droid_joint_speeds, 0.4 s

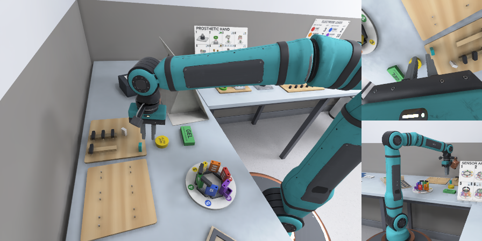R joints 39 -2 109 0 73 77, 498 -351 892, 0 1 -100, 90 -44 0, 21. Camera 639 74 1353, -40 -65 -65, -89 44 10

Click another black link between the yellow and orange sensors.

[0.10, 0.43, -0.45, 0.02, 0.02, -0.45, 0.81]
